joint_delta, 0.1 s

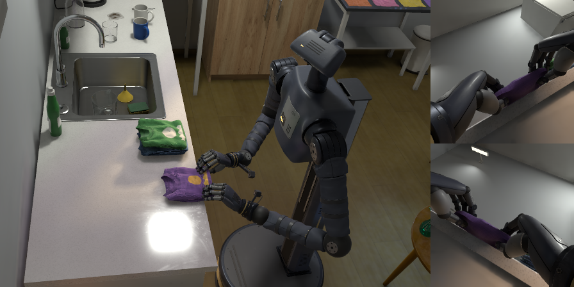R joints -11 24 -47 110 -121 -38 125, 419 -23 22, 88 33 -34, 32 11 94, 4, tips 16 38 123, 21 57 126, 5 56 126, -12 51 122, -28 52 109. L joints -9 39 -46 112 -123 -39 142, 425 83 23, 84 -43 -33, -30 15 -94, 4, tips 16 -39 123, 20 -59 126, 4 -56 125, -12 -52 122, -28 -53 109. Torso joints 754. Base. Camera 841 1321 1434, -24 -71 -66, -97 23 11

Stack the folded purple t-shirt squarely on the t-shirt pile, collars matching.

R497496519532511528481496t501520492i499486495m500494497r500499500l500501500 L493498526531508526486496t501482493i500514495m500506497r499500499l500500500 B500500500
